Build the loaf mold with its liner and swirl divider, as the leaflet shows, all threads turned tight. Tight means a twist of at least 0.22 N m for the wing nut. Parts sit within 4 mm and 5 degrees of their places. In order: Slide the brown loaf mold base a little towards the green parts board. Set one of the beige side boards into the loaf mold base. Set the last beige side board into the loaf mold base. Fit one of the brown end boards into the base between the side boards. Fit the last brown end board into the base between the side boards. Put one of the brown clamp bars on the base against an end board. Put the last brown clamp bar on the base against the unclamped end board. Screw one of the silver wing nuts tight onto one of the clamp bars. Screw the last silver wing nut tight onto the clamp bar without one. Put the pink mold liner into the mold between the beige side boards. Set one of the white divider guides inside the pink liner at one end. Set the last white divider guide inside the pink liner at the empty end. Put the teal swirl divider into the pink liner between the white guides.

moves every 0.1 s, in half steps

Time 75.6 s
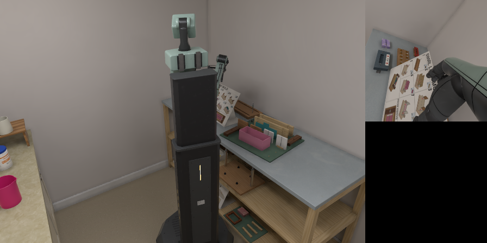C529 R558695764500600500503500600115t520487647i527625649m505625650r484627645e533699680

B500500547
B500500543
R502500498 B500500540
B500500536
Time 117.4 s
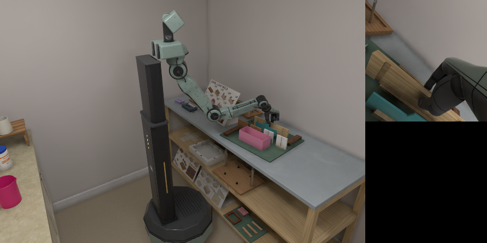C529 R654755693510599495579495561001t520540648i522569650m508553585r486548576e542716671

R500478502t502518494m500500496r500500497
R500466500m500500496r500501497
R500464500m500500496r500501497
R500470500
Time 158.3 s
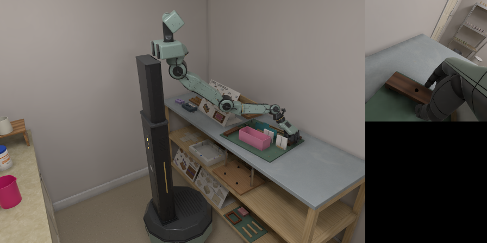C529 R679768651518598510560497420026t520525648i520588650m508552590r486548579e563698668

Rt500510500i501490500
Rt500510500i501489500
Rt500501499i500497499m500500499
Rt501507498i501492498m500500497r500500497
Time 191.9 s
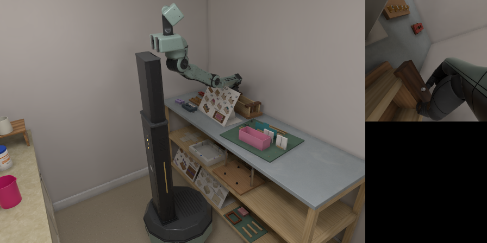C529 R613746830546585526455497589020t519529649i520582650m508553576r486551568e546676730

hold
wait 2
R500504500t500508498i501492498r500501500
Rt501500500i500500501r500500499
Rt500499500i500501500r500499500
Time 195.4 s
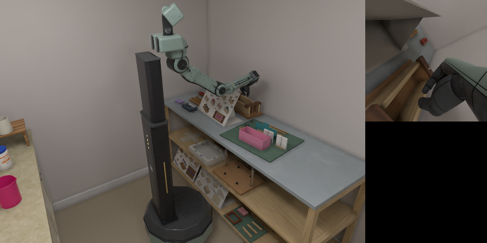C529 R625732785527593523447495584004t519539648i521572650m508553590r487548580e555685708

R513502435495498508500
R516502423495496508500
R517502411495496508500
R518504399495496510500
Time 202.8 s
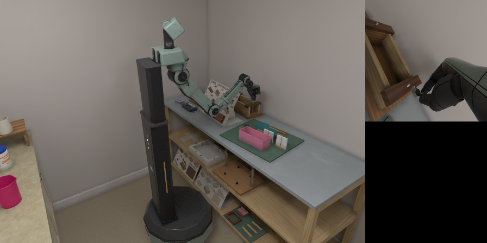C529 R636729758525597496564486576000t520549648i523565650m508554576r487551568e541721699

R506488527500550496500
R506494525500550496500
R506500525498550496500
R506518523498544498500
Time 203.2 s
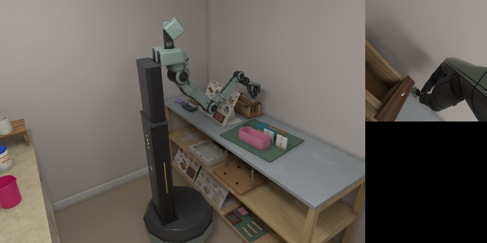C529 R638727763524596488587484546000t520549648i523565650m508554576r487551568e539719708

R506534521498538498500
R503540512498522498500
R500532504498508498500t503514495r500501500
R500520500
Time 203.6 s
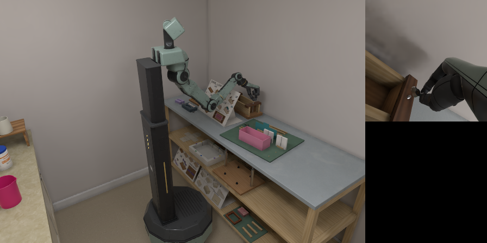C529 R639735765522596483594483529000t520549648i523565650m508554576r487551568e537718712

hold
hold
hold
R500506498496496500500
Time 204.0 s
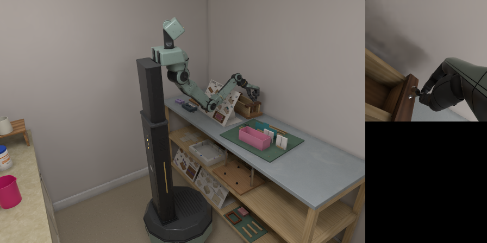C529 R639736765523596482594483530000t520549648i523565650m508554576r487552568e537718712

R500510498492494497500
R500514500494496498500
R500518500
R500516500
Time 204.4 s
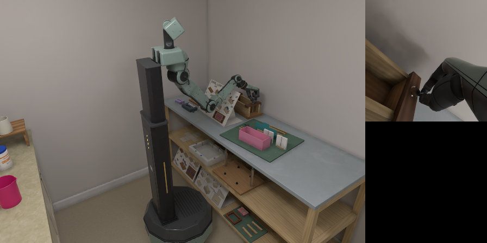C529 R639739765524595479593483533000t520549648i523565650m508554576r487552568e536719712

R500512500
R500508500
R500504502500502500500
R498502504500514500500
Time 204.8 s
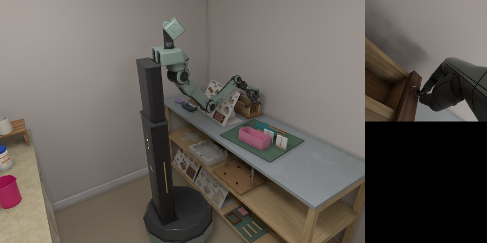C529 R639740765524595479594483530000t520549648i523566650m508554576r487552568e536719711

R496502502500528500500
R494504502498536502500
R494502503498536502500
R494502503500536500500
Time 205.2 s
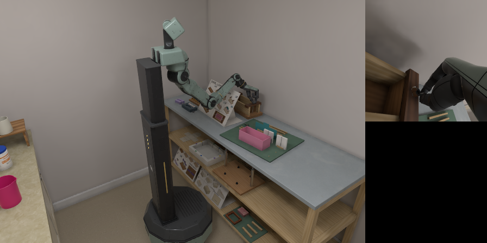C529 R638740765517595473598483505000t520549648i523566650m508554576r487552568e537715717

R494502503500538500500
R494502503500538500500t504513496
R494502503498536500500
R494502505498536502500
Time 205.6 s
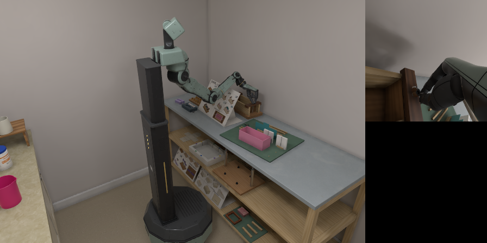C529 R637740765510595469596483478000t520549648i523566650m508554576r487552568e540707724

R494500505500536502500
R496500506500536500500
R496500506500534500500
R496498504500520500500
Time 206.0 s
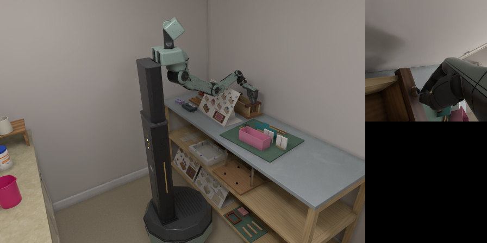C529 R636740765502595468587483454000t520549648i523566650m508554576r487552568e546694732

R498496504500508500500
hold
R500494502
hold
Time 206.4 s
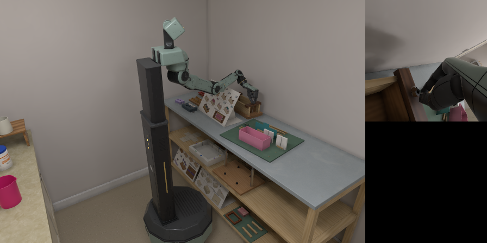C529 R635740765501595468586483453000t520549648i523566650m508554576r487552568e546692733

hold
R498498502
R498500502t503510497i501488496
Rt501503499i500496499
R500500502t500499500i501500500
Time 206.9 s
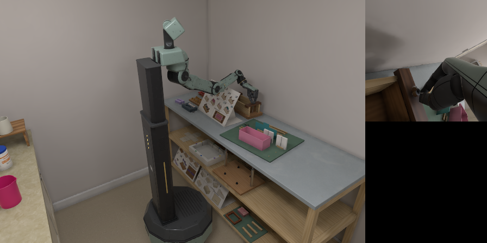C529 R635740765501595468586483453000t520548649i523567651m508554576r487552568e546692733

Ri501500500
Rt500499500i500500499
Rt500499500i499501499
Rt500497500i499503500
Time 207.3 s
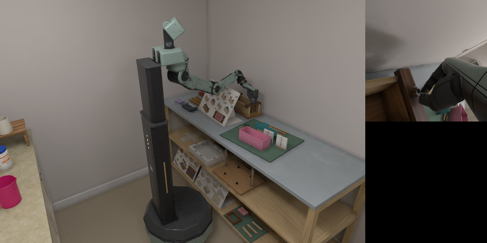C529 R635740766501595468586483453000t520547649i523569650m508554576r487552568e546692733

Rt500493500i499506500m500499503r500499503
Rt500490500i498509500m500497505r500499506
Rt500488500i498510499m500499508r500499506
Rt500488500i498510500r500499506
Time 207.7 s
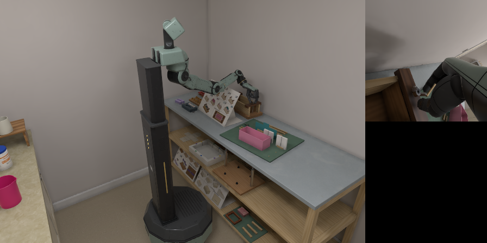C529 R635740766501595468586483453011t520535649i521579650m508552583r487550574e546692733

Rt500490500i499508500m500500504r500499505
Ri499505500m500500503r500498505
Rm500500503r500499503
Rm500500503
Rt500499500m500500503
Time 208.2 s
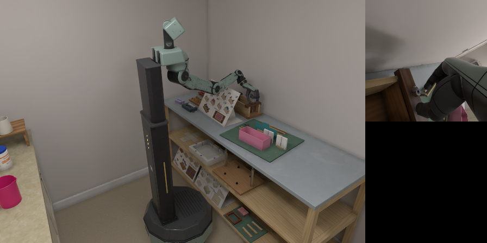C529 R635740765501595468586483453022t520527649i520586650m508552587r487548579e546692733

R498500498m500501502
R493502491504494502500
R485504485510490505500
R473504484514488505500
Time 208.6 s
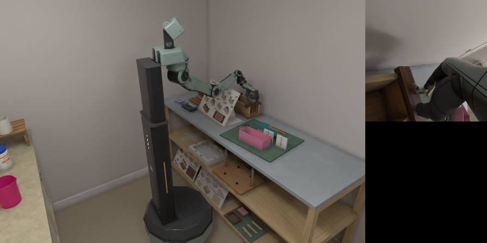C529 R634740764500596472589486456023t519527649i520586650m508553589r487549579e544699729

R463500489513486507500
R456498498513484507500
R457496513513484509500
R468498525509484507500
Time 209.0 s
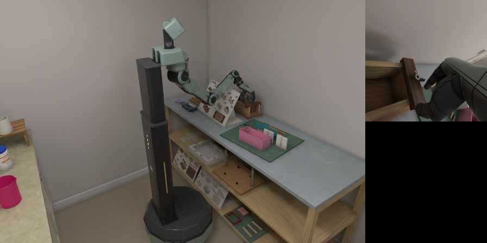C529 R624740764498598482594495466023t519527649i520586650m508553589r487549579e538710723

R483500537508482503500
R491500533506486500500
R497500516502494500500
hold
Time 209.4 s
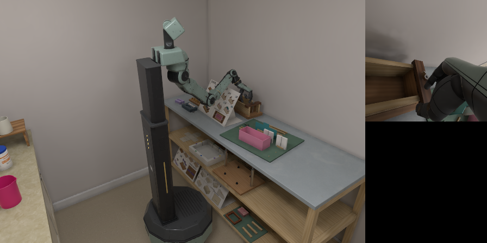C529 R622740771499599486597497475023t519527649i520586650m508553589r487549579e536711723

hold
hold
hold
R511500513502492500500
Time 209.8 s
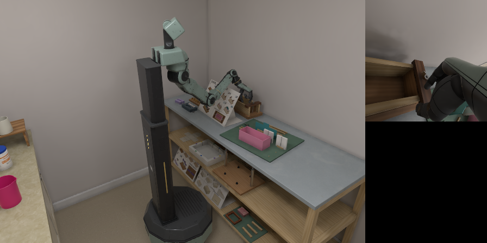C529 R622740771499599486597497475023t519527649i520586650m508553589r487549579e536711723

R522500524504484498500
R530498521506482498500
R531500513506480498500
R528500504506480498500
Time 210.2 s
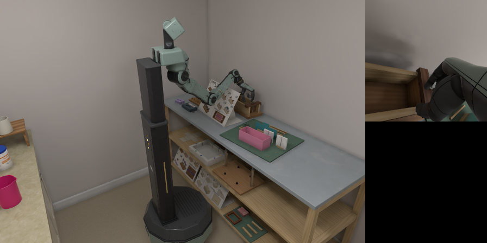C529 R628740775501599489599497488023t519527649i520585650m508553589r487549579e539710723

R525500494506482498500
R527500486506482500500
R528500478506482500500i499503500
R523502468506482499500
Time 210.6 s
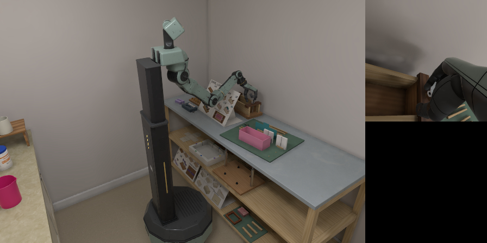C529 R634740773503600493600498502022t519527649i520584650m508553589r487549579e541711718

R513500463506482500500i499504500
R501500460506482500500
R491500461506482500500
R483502466506482500500
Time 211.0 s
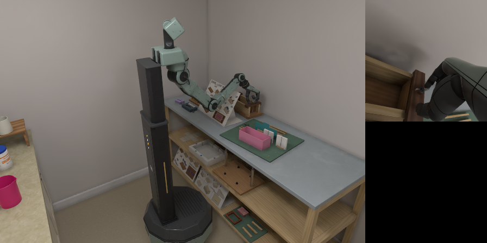C529 R634740765503600498599497516025t519527649i520588650m508553590r487549579e540717710

R476502476506482502500
R471502486506482502500i499498500
R470500498506482502500i500496500
R473500510506482504500i500495500
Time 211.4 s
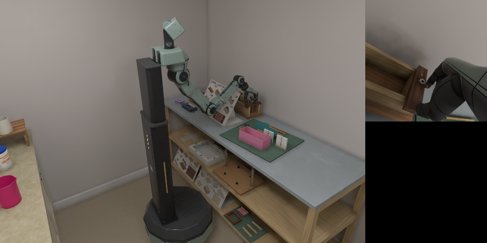C529 R629740762503600503595496530026t519527649i519591650m508553590r487549579e536723704

R479502516508482505500i500493500
R488502525510480505500i500493500
R499502532510480505500
R514500529510480505500
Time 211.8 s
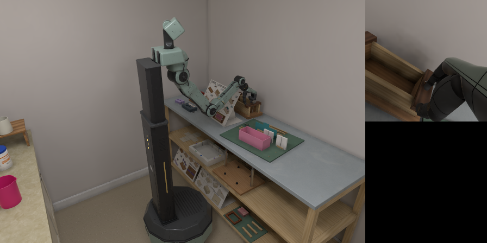C529 R626740767499600510590497543022t519526649i520582650m508553589r487549579e537723703

R522502520508480505500i500501500
R531502511508482505500i499503500
R536502501508482505500i499505500
R537500489506482504500i499506500
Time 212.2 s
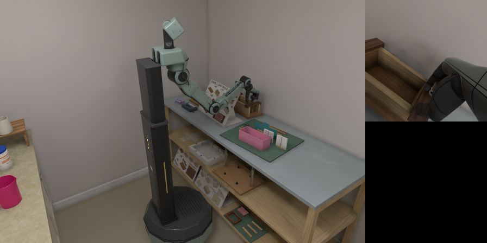C529 R632740770493599514583498556021t520527649i520581650m508553590r487549579e544718702

R536500479504482502500i499506500
R529500470506482502500
R519500463506482502500i499503500
R507500460504484502500
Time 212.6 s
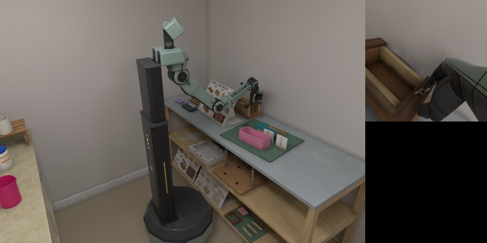C529 R637740765489598516574497567025t520527649i519588650m508553590r487549579e551714698

R497500464504482504500
R486502471504482504500i500498500
R480502478502482504500
R475502488502482504500i500495499
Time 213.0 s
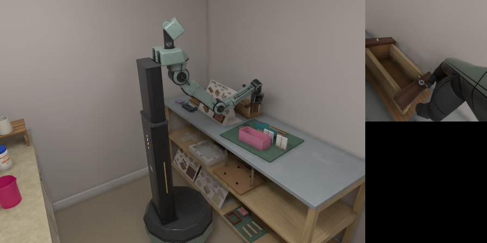C529 R635741759484597517564497577026t519527649i519591650m508553590r487549579e552714694

R474500500502482504500i500494499
R475500510502482504500i500493499
R478500524500480502500
R487500531498480498500i500497500
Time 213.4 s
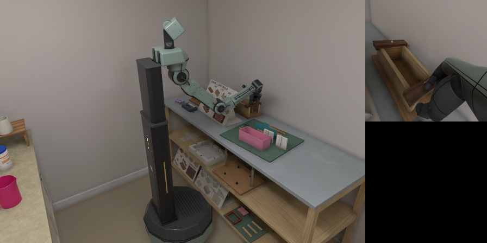C529 R630741760480597516553497585023t519526649i520584649m508553589r487549579e553713694

R497500536498480496500
R511500533496480496500i499502501
R522502528497480494500i499504501
R531500519497482492500i499505501
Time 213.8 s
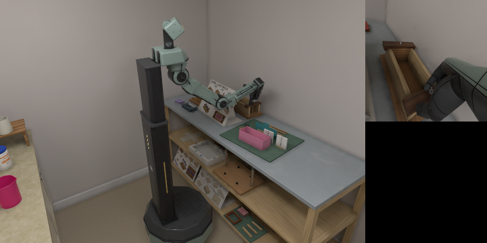C529 R632741766482598511539497592022t519527649i520581650m508553589r487549579e558706699

R533500509497482490500i499505500
R535498495497482488500i499505500
R533498485497484488500
R526498476499484490500
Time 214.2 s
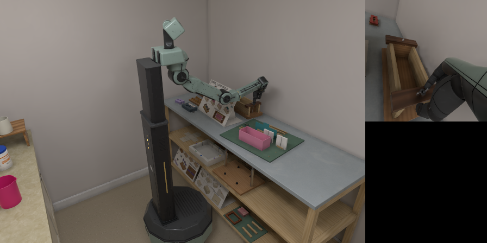C529 R639741766489599506526497597024t520527649i519587650m508553590r487549579e564698700

R517500469499482490500
R507500466499482490500
R494500469497482490500i500497500
R484500475497482490500i500496500
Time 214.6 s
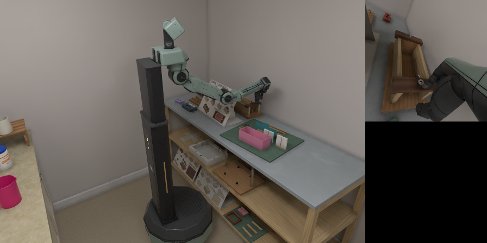C529 R641741759496600503511497599026t520527649i519590650m508553590r487549579e565697698

R477500482499482490500i500495500
R473500492501482490500i500494499
R468502501501480492500i501493499
R469502515499480492500i500494499
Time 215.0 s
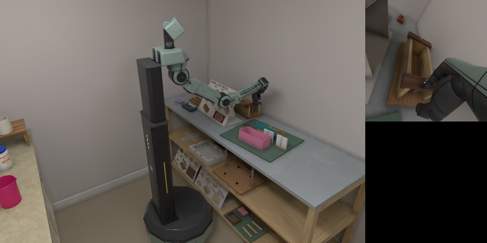C529 R637741757504600504498497600024t519526649i520586650m508553589r487549579e561703696

R476500526499480492500
R485502533501480492500
R497502536501480490500i499503500
R509502533501480490500i499504501
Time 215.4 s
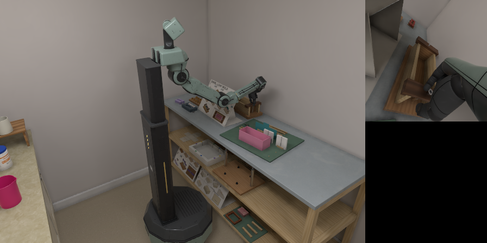C529 R634741763511599505482497598021t519526649i520580649m508553589r487549579e561703700

R520500528503482490500i499506501
R529500518503482490500i499506501
R533498509503482490500i499506501
R536498497505482488500i499504500
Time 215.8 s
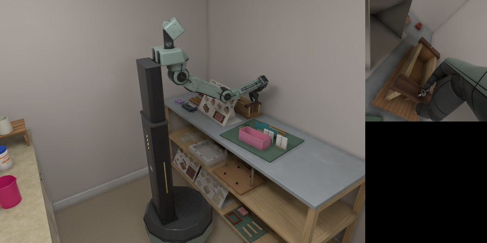C529 R639741768517598508468498595024t520527649i520586650m508553590r487549579e566694703

R533500485505482488500i499502500
R526500476505484488500i499500500
R516500471505484488500i499498500
R505502468507482489500i500496499
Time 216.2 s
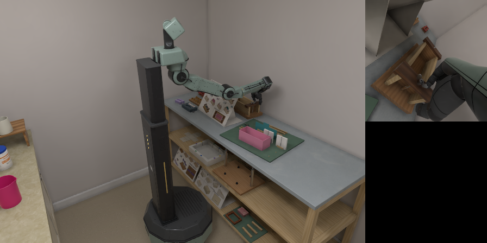C529 R645741764524596515455497589026t519527649i519591651m508553590r487549579e569689700

R496502470507482491500i500495499
R486502473505482490500i500494499
R478502478505480490500i500493499
R469504487505480492500i500493499
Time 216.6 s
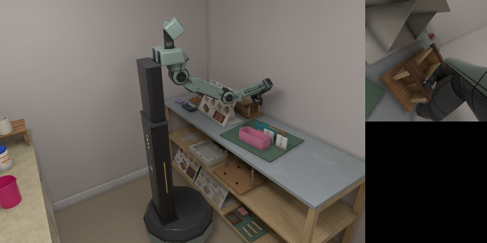C529 R644741759529593523443497582024t519526649i519587650m508553589r487549579e567696696

R466504499504480494500i500495500
R471506516504480494500
R478504526506480495500
R485504533506482495500i499503500
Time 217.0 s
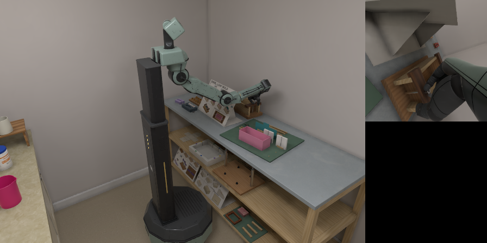C529 R638741761530590532431497572020t519526649i520579649m508553589r487549579e565699696

R495502534507482493500i498506501
R505500533507480493500i497512502
R512500529504482496500i498511502
R507500519502490500500i498509501
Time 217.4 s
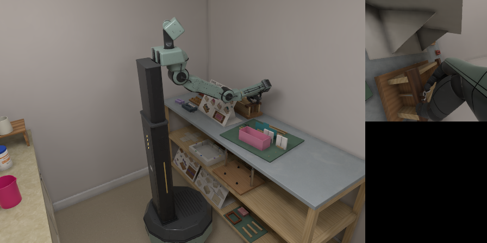C529 R638741768529587540421498562023t520527649i520585650m508553590r487549579e568692699

R497500508i499504500
R494500501500500502500
R492500499i500498500
Ri500497500
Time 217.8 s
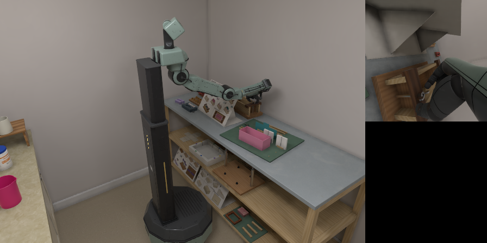C529 R637741769527587541420497560025t519526649i519588650m508553590r487549579e569691700

hold
hold
R500498500
hold
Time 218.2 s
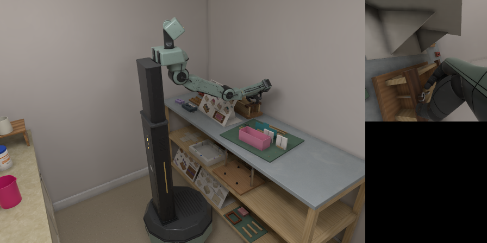C529 R637741769527587541420497560024t519526649i519586650m508553589r487549579e568691700

hold
Rt500503500i501495500
Rt500506500i501493500
Rt500504500
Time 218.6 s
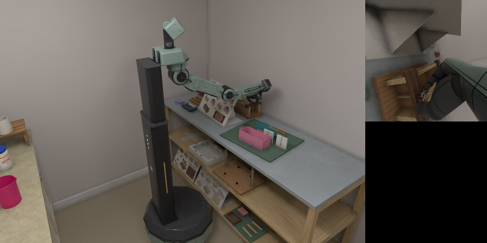C529 R637741769527587541420497561018t520530649i520581650m508553589r487549579e568691700

Rt500504500i501494500
Rt500501500i500497500
Rt501505499i501494498m500500498r500500499
R498500502t501510498i501490497m500499496r500500496
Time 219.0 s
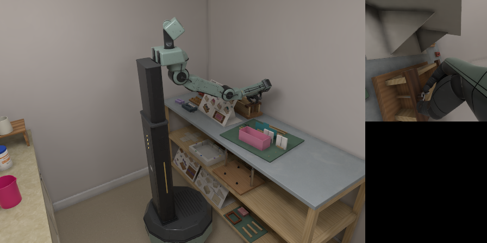C529 R637741769527587541420497561013t520532648i521575649m508553588r487549579e568691700

Rt501507498i501494498
R498500502498504504500m500500496r500500496
R498498502494516505500t501505499i500496499m500500496r500500497
R498498502489524507500t501506499i500495499m500500496r500500497
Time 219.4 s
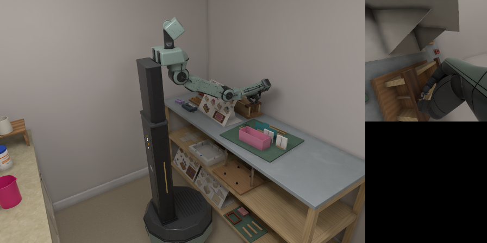C529 R637742769528589536425496567008t519535648i521572649m508552583r487549574e568692700

R498498502489530511500t501507499i501493498m500500496r500501497
R500498504489532513500t502509498i501492497m500500496r500501497
R500498502489532513500t502509498i501491497m500500496r500501497
R500498502491532513500t502509498i501492498r500501497
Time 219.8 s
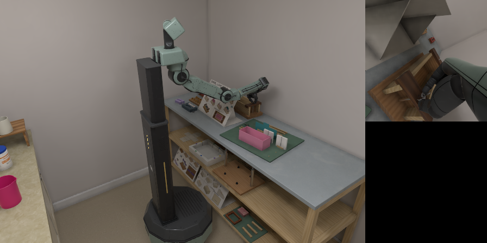C529 R637742769525594522443496582005t518538647i522570648m508552578r487550570e565695702

R502496502493532513500t503511498i502490498m500501498
R502498500493532513500m500501498r500501498
R502498500493532513500t503508498i501492498m500501498r500501499
R500500500493534513500t503504499i500495499m500501499
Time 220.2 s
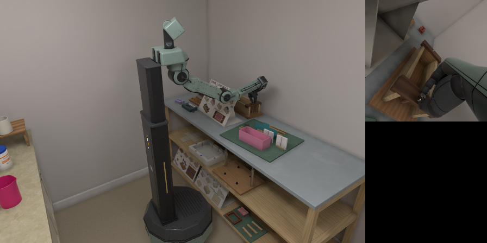C529 R637741770519598511465496594004t518539648i522570649m508554576r487551568e564697702

R500500500495534516500t503502500i500498499
R502498500497532516500t504501500i500499500m500500501r500500501
R504498500497532516500t503500500i500501500m500499503r500499502
R502500498497534516500t503502500i500499500m500499505r500499504
